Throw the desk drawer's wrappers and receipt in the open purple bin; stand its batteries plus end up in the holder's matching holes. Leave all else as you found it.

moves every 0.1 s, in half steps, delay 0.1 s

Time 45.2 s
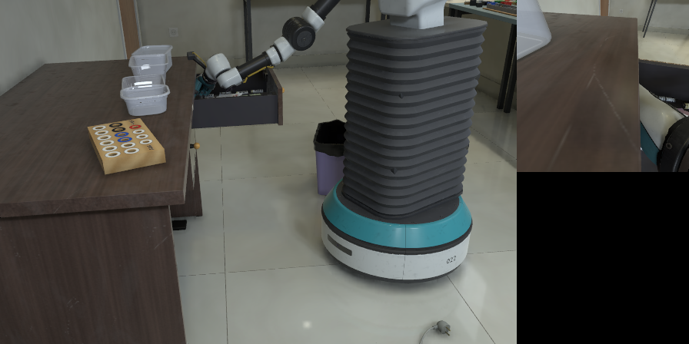C525 R430638712443582498495500600049t516508625i515601625m506544574r490540566l478539559e535575695

Rt499501500i500499500
Rt500505500i500494502m500500499r500501498l501500499
Rt500509499i500491502m500500497r500500497l501500497
Rt500510499i500492501r500500497
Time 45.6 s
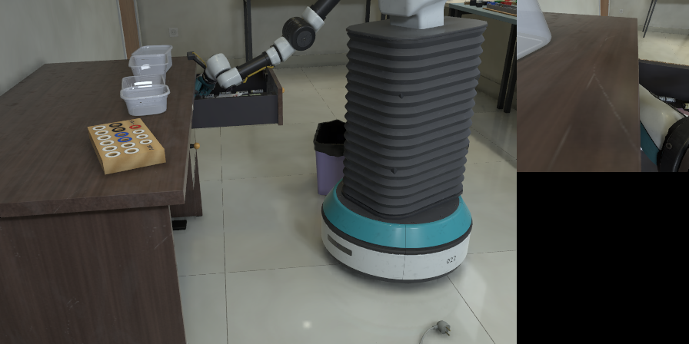C525 R430638712443582498495500600041t516513624i515594627m506544573r490540565l479539558e535575695

Rt500509499i500493501m500500497r500500497l501500497
Rt500507500i500494500m500500497r500500497
Rt500505500i500494500m500500497r500500497l500500498
Rt500504499i500495499m500500497r500500497l500500498
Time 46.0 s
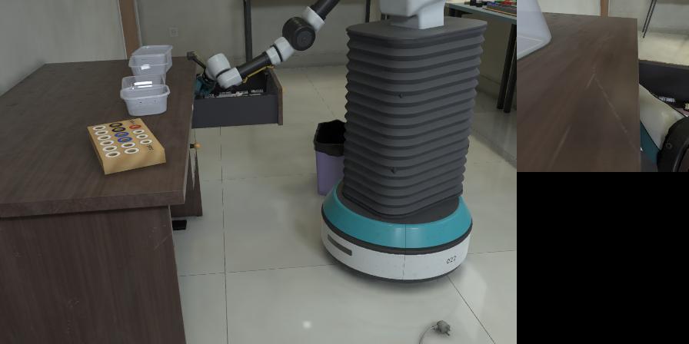C525 R430638712443582498495499600028t516522624i515587628m506544569r491540561l479539555e535575695

Rt500504499i500495499m500500497l500500498
Rt500504499i500495499m500500497r500501497l500501498
Rt500505500i500495499m500500497l500501498
Rt500506500i500494499r499501498
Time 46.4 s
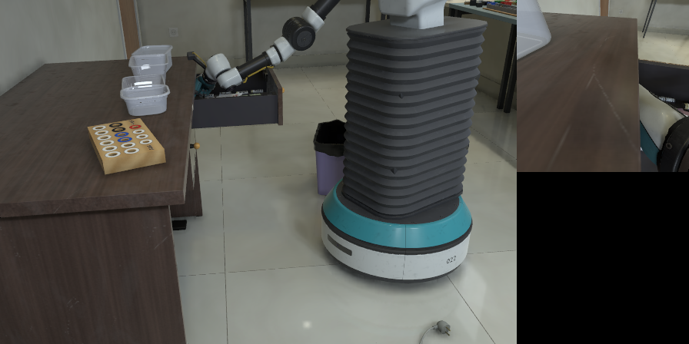C525 R430638712443582498495499600021t516527623i516581626m506544565r491541558l479540553e535575695

Rt500509499i500491498m500501498r499501499l500501499
Rt500509499i500491499
Rt500505500i500496500r500502499l500501499
Rt500503500i500497500
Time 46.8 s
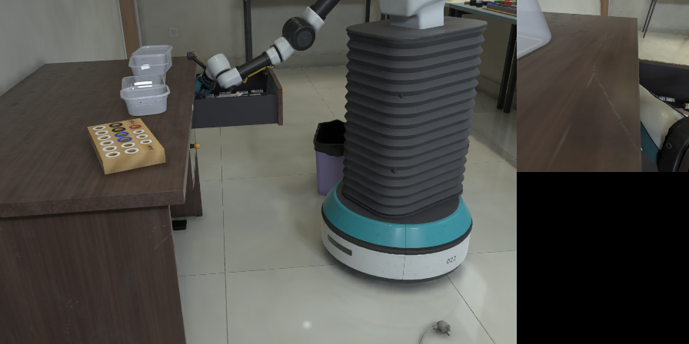C525 R430638712443582498495500600006t516537622i516571625m506545563r490542556l478541551e535575695

Rt500503500i500497499
Rt500504500i500496499
Rt500504499i500496499
Rt500504500
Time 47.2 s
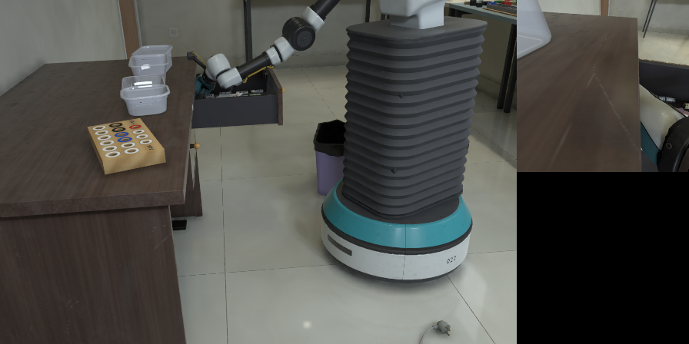C525 R430638712443582498495500600001t516541622i516568624m506545563r490543556l478542551e535575695

Ri501497500
Rt500503500
Rt500504499i500497500
Rt500504499i500496499
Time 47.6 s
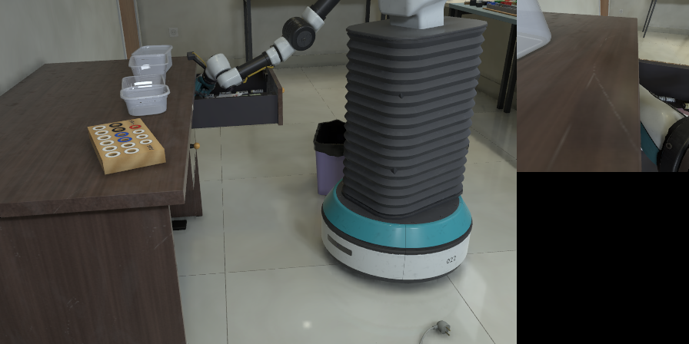C525 R430638712443582498495500600000t516544622i516564624m506545563r490543556l478542551e535575695

Rt500504499
Ri500497499
Rt500502500
R506492499t500502500i500497500
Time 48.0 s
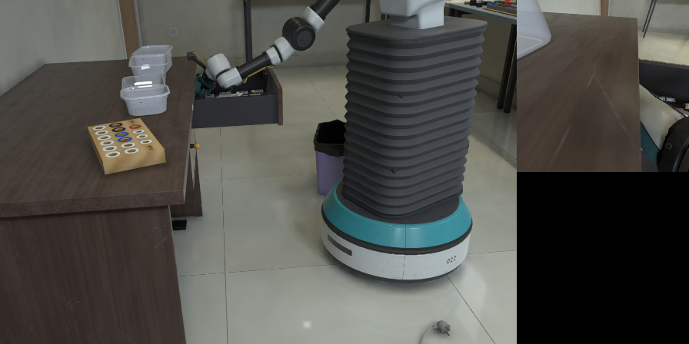C525 R430638712443582498495500600000t516548621i516561623m506545563r490543556l478542551e535575695

R510486500t500503499
R516478502t500503499i501496500
R520470501t500504499i501495499
R524464500
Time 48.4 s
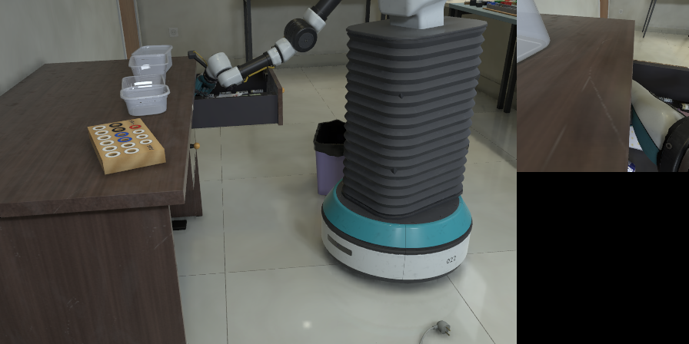C525 R431636713443582498495500600000t516549622i516561624m506545563r490543556l478542551e539579697

R528460500t500504499
R541464502t500505498i500495498
R557472503
R568480506
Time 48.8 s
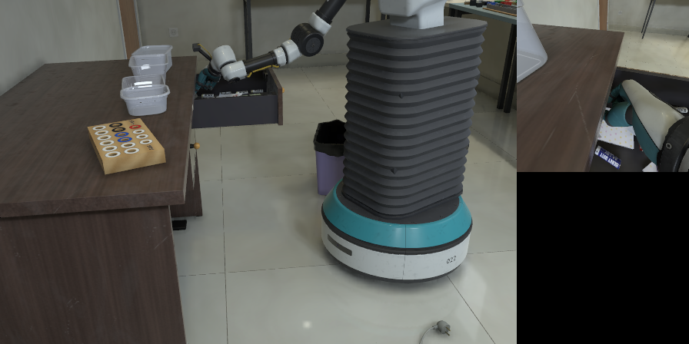C525 R438629713443582498495500600000t516550622i516560624m506545563r490543556l478542551e547585704

R570484505i501495499
R570484505
R570484505
R570484505
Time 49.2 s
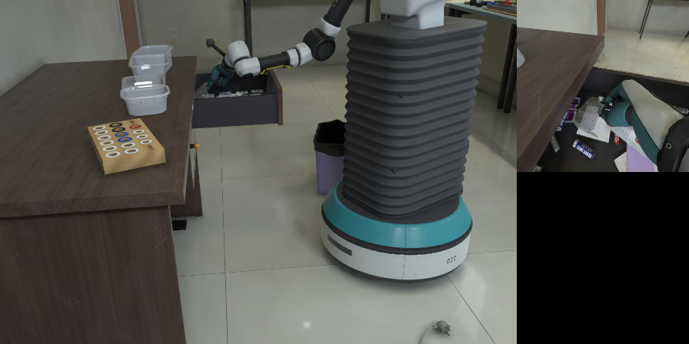C525 R453626714443582498495500600000t516550622i516560624m506545563r490543556l478542551e559590711

R569484503
R553488502502500498500
R526492500t499496503i499500501m500499512r500497510l501497509
Rt499494503
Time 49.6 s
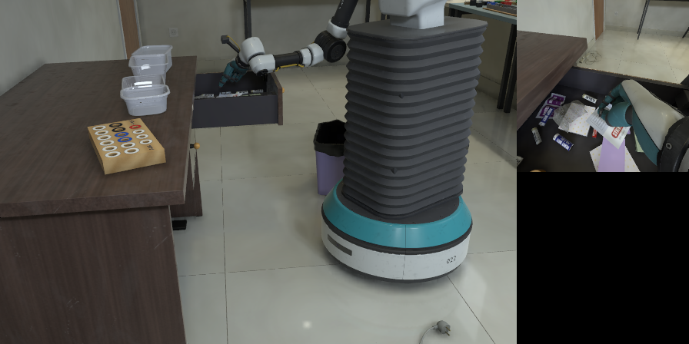C525 R463624715443582498495499600000t515549623i516561625m506544566r490542558l479540553e567592716

Ri500498501
Rt500497500i500496500
Ri500495500
Ri500495500
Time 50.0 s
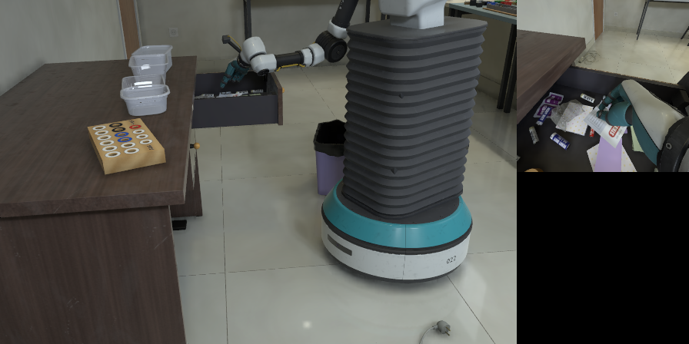C525 R462625715444582498495499600000t515543624i516558625m506544575r490540566l479539560e567592716

Ri500495500
Rt500499500
R488500498500506498500t500484500i499511499
R465504495499514496500t501474500i499524499
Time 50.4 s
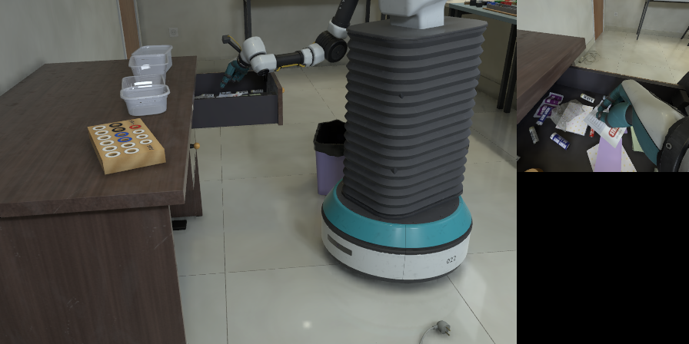C525 R462625715444583498496499600000t514541625i516555626m506544575r490540566l479539560e566592715

R446508492499520494500t500464500i498535500
R440510491499524494500t500469500i499531500
R442512491499526492500t500480499i500518499
R446514492499526492500
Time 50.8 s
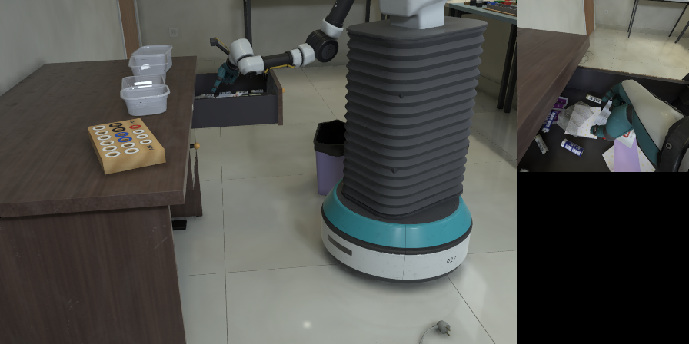C525 R452627714447585505509500600051t515502625i514593626m506544575r490540566l479539560e551587703

R457514495501520494500
R469514497
R479512497
R485510496
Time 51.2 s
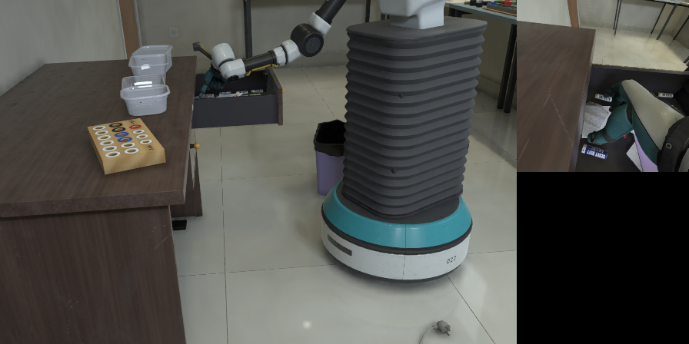C525 R444631713451587511520499598058t515497624i515596625m506544575r490540566l479539560e541580695

R488512498
R490516498
R494514499
R498510498
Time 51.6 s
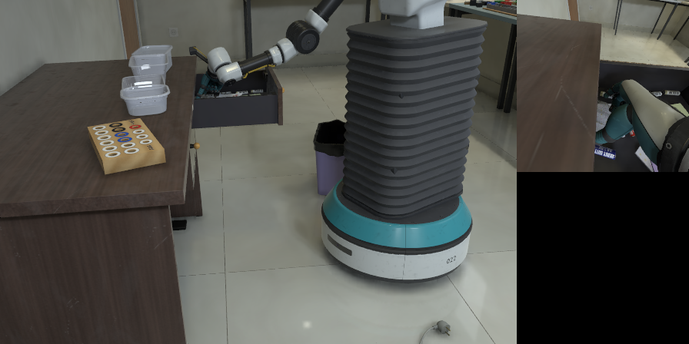C525 R441635712451587511520499598058t515497624i515596625m506544575r490540566l479539560e537577692

R502504500
R502500500
hold
hold
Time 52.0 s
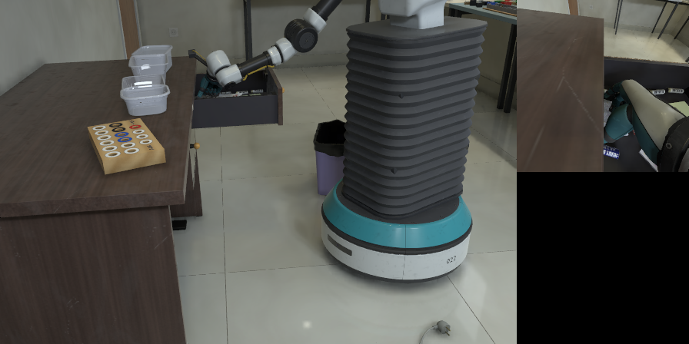C525 R441636712451586511520499598058t515497624i515596625m506544575r490540566l479539560e537577692

Rt500502500i500498500
Rt500506500i500493500
Rt500506500
Rt500506500i500493500
Rt500506500i500493500
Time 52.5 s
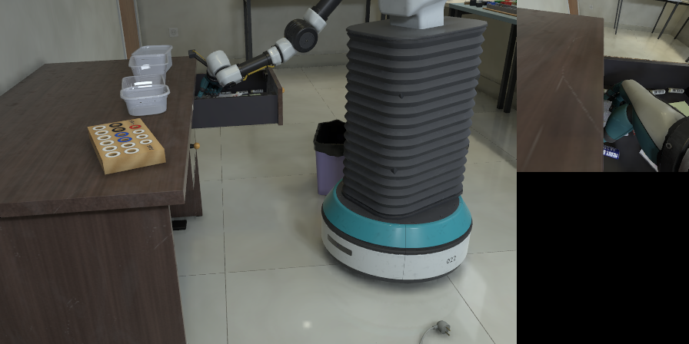C525 R441636712451586511520499598046t515504624i515587625m506544575r490540566l479539560e537577692

Rt500506500i500493500
Rt500505500i500494500
Rt500505500i500494500
Rt500503500i500496500m500500499
